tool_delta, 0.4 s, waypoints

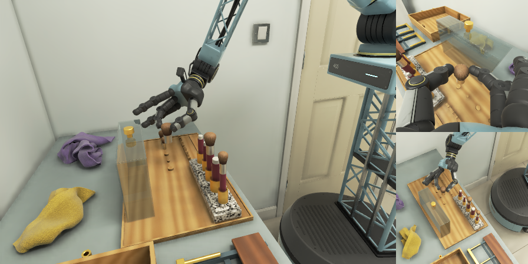R -103 257 663, -45 46 -77, -86 1 51, 31, tips 0 -29 176, 30 110 168, 0 25 178, -30 110 168. Base. Camera 417, -2 40 92, 100 4 0

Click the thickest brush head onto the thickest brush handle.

R581442478512500494485t500503499i500500500m500494498r500501500 B500500500
